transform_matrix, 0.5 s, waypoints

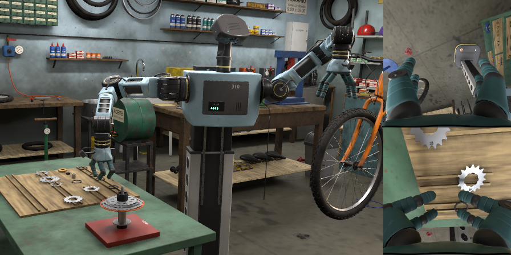R 181 -506 70, 0 0 -100, -93 -36 0, 33, tips 19 -25 109, 19 25 109, -19 25 109, -19 -25 109. L 352 368 444, 0 0 -100, 0 -100 0, 112, tips 19 66 131, 19 -66 131, -19 -66 131, -19 66 131. Base. Camera 1918 -508 595, -96 20 -17, 19 98 4
right matrix: 0.358 -0.934 -0.003 0.181 -0.934 -0.358 0.004 -0.506 -0.005 0.001 -1.000 0.070; gripper: 0.033; thumb: 0.019 -0.025 0.109; index: 0.019 0.025 0.109; middle: -0.019 0.025 0.109; ring: -0.019 -0.025 0.109
left matrix: 1.000 0.000 -0.002 0.352 0.000 -1.000 -0.001 0.368 -0.002 0.001 -1.000 0.444; gripper: 0.112; thumb: 0.019 0.066 0.131; index: 0.019 -0.066 0.131; middle: -0.019 -0.066 0.131; ring: -0.019 0.066 0.131
base: 0.000 0.000 0.000

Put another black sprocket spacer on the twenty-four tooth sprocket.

right matrix: 0.357 -0.934 -0.006 0.133 -0.934 -0.357 0.000 -0.504 -0.002 0.006 -1.000 0.050; index: 0.019 0.025 0.110; middle: -0.019 0.025 0.110; ring: -0.019 -0.026 0.109
